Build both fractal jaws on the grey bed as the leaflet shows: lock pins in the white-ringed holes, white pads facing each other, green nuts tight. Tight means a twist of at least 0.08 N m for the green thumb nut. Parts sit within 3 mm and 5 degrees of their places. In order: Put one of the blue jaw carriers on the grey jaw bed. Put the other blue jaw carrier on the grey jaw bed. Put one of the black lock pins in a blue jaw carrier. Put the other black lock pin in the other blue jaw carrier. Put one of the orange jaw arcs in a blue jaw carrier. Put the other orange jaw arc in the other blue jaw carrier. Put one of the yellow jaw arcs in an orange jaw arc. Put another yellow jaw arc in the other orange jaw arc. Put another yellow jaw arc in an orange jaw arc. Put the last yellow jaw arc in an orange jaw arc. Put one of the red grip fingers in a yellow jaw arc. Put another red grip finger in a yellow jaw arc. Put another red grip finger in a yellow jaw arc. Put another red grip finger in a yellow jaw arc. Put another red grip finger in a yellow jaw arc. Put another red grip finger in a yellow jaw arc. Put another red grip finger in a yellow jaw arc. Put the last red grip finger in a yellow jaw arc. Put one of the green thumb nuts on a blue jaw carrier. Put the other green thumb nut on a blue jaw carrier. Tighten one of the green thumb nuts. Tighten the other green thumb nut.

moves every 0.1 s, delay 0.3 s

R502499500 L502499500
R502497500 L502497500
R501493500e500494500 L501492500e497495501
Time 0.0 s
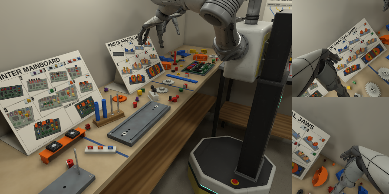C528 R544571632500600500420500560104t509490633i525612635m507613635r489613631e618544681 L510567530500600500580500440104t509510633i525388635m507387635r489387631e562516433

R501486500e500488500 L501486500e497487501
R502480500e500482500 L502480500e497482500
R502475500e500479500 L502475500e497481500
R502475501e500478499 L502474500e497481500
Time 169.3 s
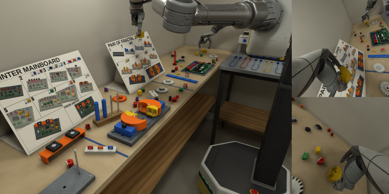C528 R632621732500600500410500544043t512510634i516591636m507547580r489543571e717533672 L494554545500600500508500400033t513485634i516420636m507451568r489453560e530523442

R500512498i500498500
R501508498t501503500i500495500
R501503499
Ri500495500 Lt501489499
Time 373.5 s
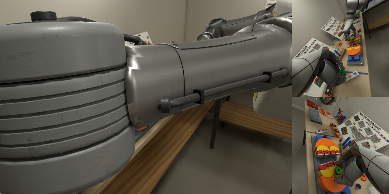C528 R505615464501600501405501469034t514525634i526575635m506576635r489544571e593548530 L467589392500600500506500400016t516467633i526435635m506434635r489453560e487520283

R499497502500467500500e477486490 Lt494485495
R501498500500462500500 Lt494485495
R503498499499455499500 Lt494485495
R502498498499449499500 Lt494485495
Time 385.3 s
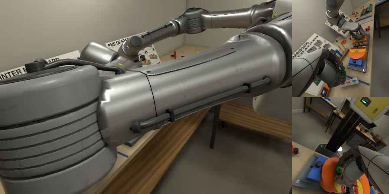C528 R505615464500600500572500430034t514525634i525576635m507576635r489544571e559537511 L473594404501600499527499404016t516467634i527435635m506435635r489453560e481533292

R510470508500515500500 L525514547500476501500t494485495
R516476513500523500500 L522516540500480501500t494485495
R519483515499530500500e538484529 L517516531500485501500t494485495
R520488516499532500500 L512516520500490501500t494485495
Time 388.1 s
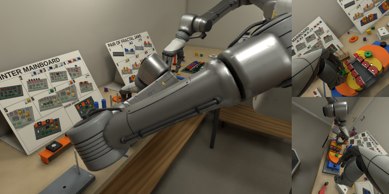C528 R533590489500600500421500438034t514525634i525576635m507576635r489544571e627507536 L490612440501600500578500438016t516467634i527435635m506435635r489453560e478572340

L501501499t494485495
L501502499t494485495
L501502499499500501500t494485495
Lt494485495
L500500499500500500500t494485495
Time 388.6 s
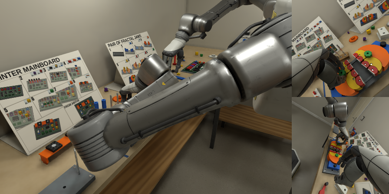C528 R533590488500600500421500438034t514525634i525576635m507576635r489544571e627507536 L490613440501600500578500438016t516467633i527435635m506435635r489453560e478572340

Lt494485495
Lt494485495
Lt494485495i498508497
L501499499t494485495
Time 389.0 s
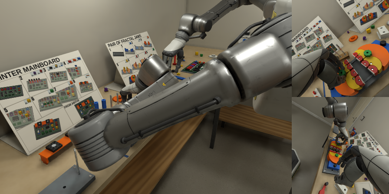C528 R533590489500600500421500438034t514525634i525576635m507576635r489544571e627507536 L490613440500600499579500438016t516467633i527435635m506435635r489453560e478573340

Lt494485495
L501501499t494485495
L500502499t494485495
L500503499t494485495
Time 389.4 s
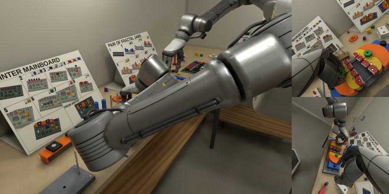C528 R533590489500600500421500438034t514525634i525576635m507576635r489544571e627507536 L490613440500600499579499438016t516467633i526435635m506435635r489453560e478573340

Lt494485496
L501501499t494485496
Lt494484496
Lt494484495
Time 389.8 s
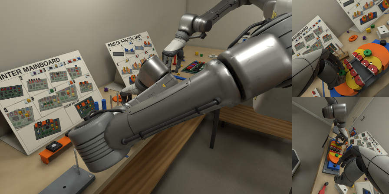C528 R533590489500600500421500438034t514525634i525576635m507576635r489544571e627507536 L490615440500600499578499438016t516467634i526435635m506435635r489453560e478573340

Lt494484495
L501500498500504500500t494484495e497494496
L501500498500520500500t494484495e492484483
L501500498501536500500t494485495
L501500497501542500500t494485495
L501500497501541499500t494485495e488465478
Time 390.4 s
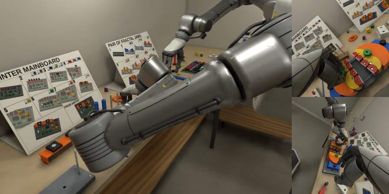C528 R533590489500600500421500438034t514525634i525576635m507576635r489544571e627507536 L490615440500600500577500437016t516467634i526435635m506435635r489453560e478573340

L501500498500539499500t494485495
L501500498500538499500t494486495
L502500498500537499500t494486495
L502500498501537499500t494486495
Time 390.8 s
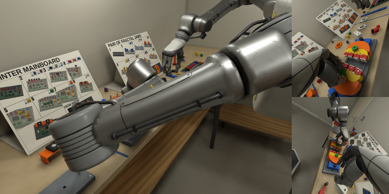C528 R533590488500600500421500438034t514525634i525576635m507576635r489544571e627507536 L490615439499600500540500408015t516466634i527435635m506434635r489453560e473561330

L501500498501537499500t494485496
L501500498500537499500t494485496
L501500498499537499500t494485496
L501500498499537500500t494485495
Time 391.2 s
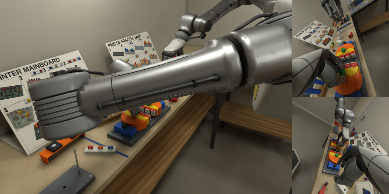C528 R533590488500600500421500438034t514525634i525576635m507576635r489544571e627507536 L490615439499600500480499402016t516466633i526435635m506434635r489453560e469544330

L501500498500538500500t494485495
L501500498500538499500t494485495
L502500498499539499500t494485495
L502500498499542500500t494485495
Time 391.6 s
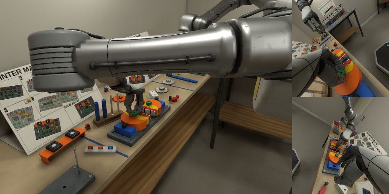C528 R533590489500600500421500438034t514525634i525576635m507576635r489544571e627507536 L490615439499600500433499426015t516466634i526435635m506434635r489453560e466531341

L501501498499548500500t494485495e508510548
L501501499499553501500t494484495
L501501499499556501500t494484495i498507498e513502555
Re496498499 L501501498499557501500t494484495m501506498
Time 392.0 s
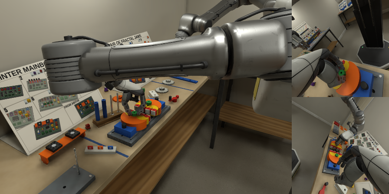C528 R533590489500600500421500438034t514525634i525576635m507576635r489544571e628507536 L490615439500600501403500474016t516467634i526436634m506435635r489453560e467537352

L501500498499557501500t494484495
L501500499499552501500t494484495m500505498
L501501499499532502500t494484495
Lt494483495
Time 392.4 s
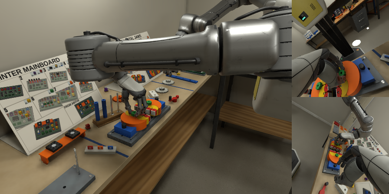C528 R533590489500600500421500438034t514525634i525576635m507576635r489544571e627506536 L490615439501600501413500550016t516467634i526436634m507435635r489453560e472538372

Lt494483495
Lt494483495
Lt496488497i499505499m500503499
Lt499497499i500501499m500501499
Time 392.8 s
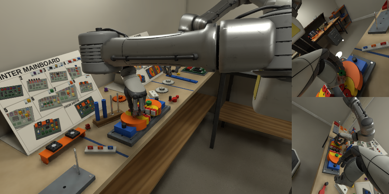C528 R533590489500600500421500438034t514525634i525576635m507576635r489544571e627505536 L490615439501600500447500585016t516468634i526436635m507435635r489453560e475538381

Lt500501500i500499500m500499500
hold
Li500499500m500499500
L500500499500500500500t500501500i500499500m500498500
Lt500503500i500497500m500496500
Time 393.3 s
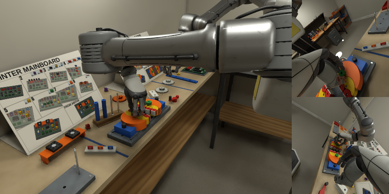C528 R533590489500600500421500438034t514525634i525576635m507576635r489544571e627505536 L490615439500600500447500585019t515469634i526435635m507435635r489453560e475538381

Lt499507499i500491500m500491500r500502503
Lt499505500r500501505
Lt500502500r500501506
Li499498501m500498501r500501506
L500497498r500501505
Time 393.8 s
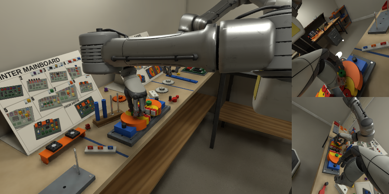C528 R533590489500600500421500438034t514525634i525576635m507576635r489544571e627505536 L490615439500600500447500585027t515473634i526430635m507429635r489454561e475538381

L500496498500495500500r500501504
L500495498500476500500r500501502e495496489
L500496498500457500500r500501501
L499497498500447500500
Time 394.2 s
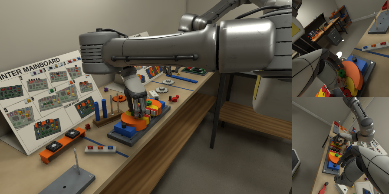C528 R533590489500600500421500438034t514525634i525576635m507576635r489544571e627505536 L490615439500600500447500585035t514475634i526424636m507424635r489456569e475538381

L500498498501445500500e487501459
L500498499501445500500
L500498499501445499500
R501499499 L500499498501446499500e492495451
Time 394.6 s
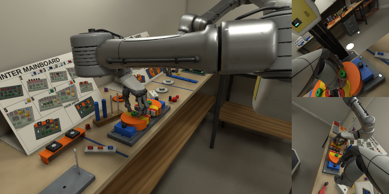C528 R533590489500600500421500438034t514525634i525576635m507576635r489544571e627506536 L490614439499600499412500548035t514475634i525424636m507424636r489457571e472538372

L500499498501447499500
L500499498502449500500
L500500498502452500500e498483468
L501499499502456500500e499486473
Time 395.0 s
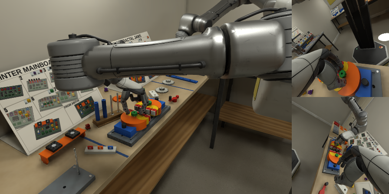C528 R533590489500600500421500438034t514525634i525576635m507576635r489544571e627506536 L490614439499600499404499472035t514475634i525424636m507424636r489457571e467536353

L503498499502460500500e503517471
L504499499502461500500e508552466
R500498498500500500500 L502498499502455500500e513564471
L501501498501449500500
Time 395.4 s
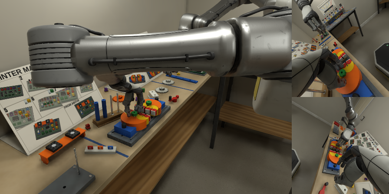C528 R533590488500600500421500438034t514525634i525576635m507576635r489544571e627506536 L490614439499600498445498417035t514475634i525424636m507424636r489457571e466529339

L500498500502447501500
L500500500501446502500t500499501i500503500m500502500
L501501500501446502500t501496501i500506500m500505500
L501502500501450502500t501495500i500506500m500505500
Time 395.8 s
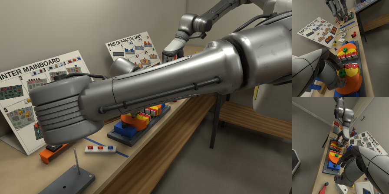C528 R533589488500600500421500438034t514525634i525576635m507576635r489544571e627505536 L490614439501600498505498400035t514475634i525424636m507424636r489457571e470551329

L501502500500469502500t501494500i500506500m500505500
L501501500499488501500t501495500i500506500m500505500
Lt501496500i500501500m500505500
L501500498500504501500t501495500i500500499m500506500
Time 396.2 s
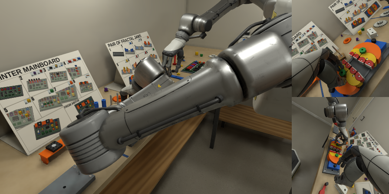C528 R533590488500600500421500438034t514525634i525576635m507576635r489544571e627505536 L490614439501600500572499430027t515472635i525429636m507428636r489457571e477571336

L501500498500520501500t500498499i500504499m500501499e492484484
L501500499500536500500t501493498i499508498m500503498r500500499
L501500499500542500500t501487496i499511498m500506497r500500497
L501500498501541499500t501483495i498512497m500508497
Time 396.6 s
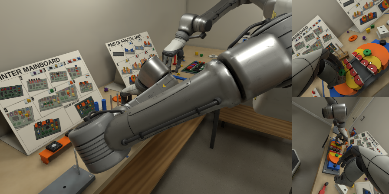C528 R533590488500600500421500438034t514525634i525576635m507576635r489544571e627505536 L490615439500600500578500437019t516467635i526431636m507433636r489457571e478573339

L501499498501539499500t501483495r500500497e488463485
L501499498501538499500t501484495r500500497
L502500499500538499500t501484495r500500497
L502500499500538499500t501484495i498511496r500499497
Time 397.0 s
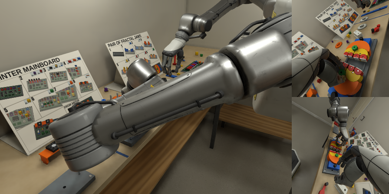C528 R533590488500600500421500438034t514525634i525576635m507576635r489544571e627505536 L490615439499600499534499406016t516466634i526433636m507434635r489457569e474562330

L502500498500537499500t501483494r500499497
L501500498500537499500t501483494r500499497
L500500499500537499500t501483495r500499497
L501499499500537499500t501484495
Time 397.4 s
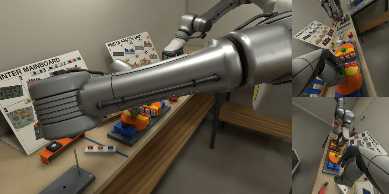C528 R533590488500600500421500438034t514525634i525576635m507576635r489544571e627505536 L490615439499600499479499402016t516466634i526433636m507434635r489456565e469544330

L502499498499537499500t501484495r500499499
L502499498499538500500t501483495r500498499
L502500498499540500500t501483495
L502500498500542500500t501483495
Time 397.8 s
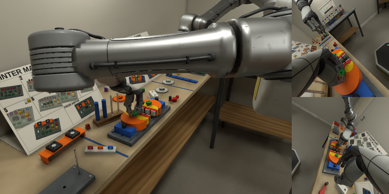C528 R533590489500600500421500438034t514525634i525576635m507576635r489544571e627505536 L490615439499600500433500426016t516466634i526433636m507435635r489455561e466531341

L501500498499547500500t501483495e507509546
L501501498499553500500t501483495
L501501499499556501500t501483495m500506498e513502553
L501500499499556501500t501483495
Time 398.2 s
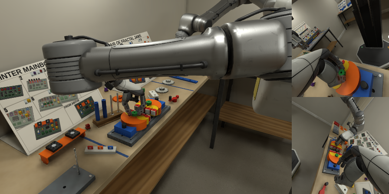C528 R533590489500600500421500438034t514525634i525576635m507576635r489544571e627505536 L490615439500600501403500475016t516466634i526434636m507435635r489453560e467537353

L501500498499556501500t501482494m500505498
L501500498499551501500t501487496i499507498m500503498e514499536
L501500499499532501500t500496499i500502499m500501499
Lt500499500i500499500m500499500
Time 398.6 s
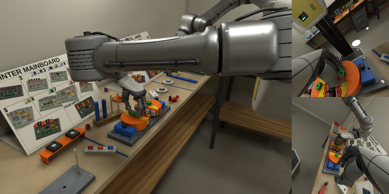C528 R533590489500600500421500438034t514525634i525576635m507576635r489544571e627506536 L490615439501600501414500550016t516467634i526434635m507435635r489453560e472538372

L500501498500502502500t500501500
Li499499500m500499500
Lt500500499i500498500m500498500
Lt500502500i500496500m500496500
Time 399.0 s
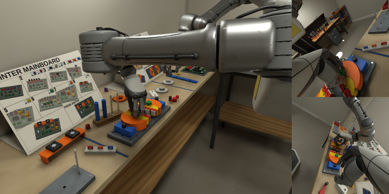C528 R533590489500600500421500438034t514525634i525576635m507576635r489544571e627505536 L491615439501600500447501585018t515468634i526433635m507435635r489453560e475538381

Lt499506500i500493500m500492501r500502504
Lt499506500i500493500m500492501r500501505
L500499499t500503500r500501506
Lr500501506
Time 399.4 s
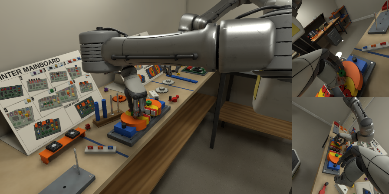C528 R533590489500600500421500438034t514525634i525576635m507576635r489544571e627505536 L490615439500600500447500585023t515470634i526431635m507433635r489453560e475538381

Lt500499500
Lr500502504
L500497498
L500496498500495500500
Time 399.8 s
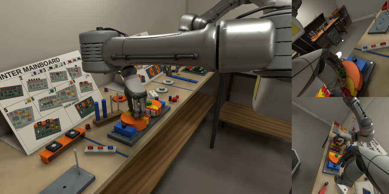C528 R533590489500600500421500438034t514525634i525576635m507576635r489544571e627505536 L490615439500600500447500585035t514475634i526424635m507425636r489455567e475538381

L500495499500476500500
L500496499500457500500e491501476
L500497498501447499500e488502467
L500498497501445499500
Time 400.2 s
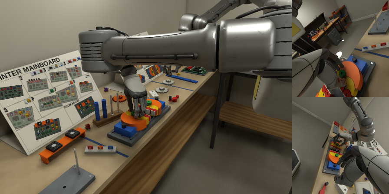C528 R533590489500600500421500438034t514525634i525576635m507576635r489544571e627505536 L490614439500600500445500584034t514475634i526424635m507425636r489457571e475537381

L500499498501445500500e488501455
L500499498501445500500
L500498498501445499500e491492451
L500498498501446499500
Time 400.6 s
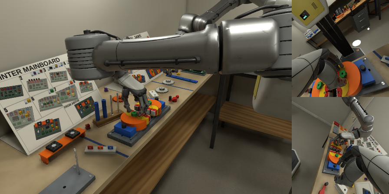C528 R533589489500600500421500438034t514525634i525576635m507576635r489544571e627505536 L490614439499600500405500530034t514475634i526424635m507425636r489457571e470538368

L500499499501450500500
L500499499502453500500
L501499499502456500500
L503499498502459499500e503518469
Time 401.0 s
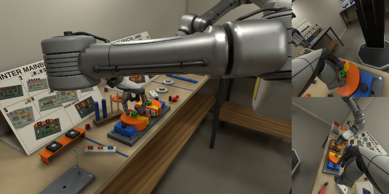C528 R533590489500600500421500438034t514525634i525576635m507576635r489544571e627505536 L490614439499600498411498454034t514475634i526424635m507425636r489457571e467534349

L504499498502460500500e508551465
L502500498502455501500e513566470
L500500499502450501500
L500499500502447501500
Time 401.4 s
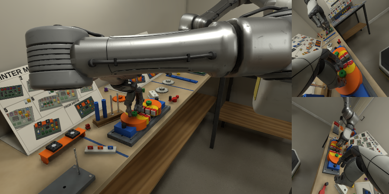C528 R533589489500600500421500438034t514525634i525576635m507576635r489544571e627505536 L490614439500600498456498410034t514475634i526424635m507425636r489457571e467532336

L500500500501446501500t500498500i500502500m500503500
L501501500501446501500t501495500i500505500m500506500
L501502500500450502500t501495500i500505500
L501501500500469502500t501495500i500505500m500506500
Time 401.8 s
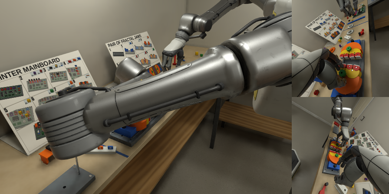C528 R533589488500600500421500438034t514525634i525576635m507576635r489544571e627505536 L490614439501600499524499403034t514475634i526424635m507425636r489457571e472557329

L501500500500488502500t501496500i500505500m500506500
L500501498t501496500i500505500m500506499e499499504
L501501498499504501500t500501500i500505500m500501499
L501501499499520500500t500498500i499501500m500503499
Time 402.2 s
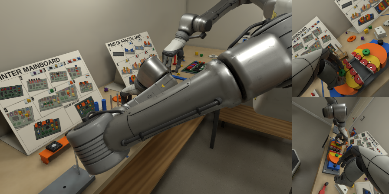C528 R533590489500600500421500438034t514525634i525576635m507576635r489544571e627505536 L490614439501600500578499437023t515469634i526430635m507431636r489457571e479573339

L501501499500536500500t501491498i499504499m499506498r500500499
L501500498501542500500t501485496i498507498m499509497r500500497e488467471
L501499497501541499500t502482494i499509497m499509496
L500499498501539499500t501484495r500500497
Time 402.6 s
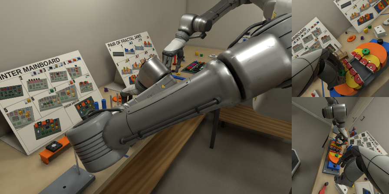C528 R533590489500600500421500438034t514525634i525576635m507576635r489544571e627505536 L490615439500600499571500430020t515469634i526433636m507432636r489457571e477571338

L501499499501535499500t501485495r500500497
L501498499501522499500t501485495r500500497
Lt501484495r500500497
Lt501484495r500499497
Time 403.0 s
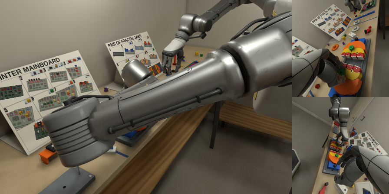C528 R533590488500600500421500438034t514525634i525576635m507576635r489544571e627505536 L490615439499600499521499402016t516466634i526433636m506434635r489457568e472557329

Lt500489497i498506498m501506498r500499497
L501499499t500489497r500499497
Lt500489497i499506498r500499498
L501500499500510500500t500489497r500499499
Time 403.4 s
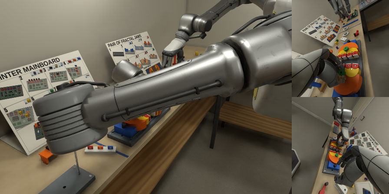C528 R533590488500600500421500438034t514525634i525576635m507576635r489544571e627505536 L490615439500600500502500400016t516466634i526434636m506434635r489456564e471552328

L502500499500524500500t500489497r500498499
L502499499500534500500t500488497
L501499499500537500500t500486496i499507498m499508497
L500499499499537500500t500484495i499507497e493462529
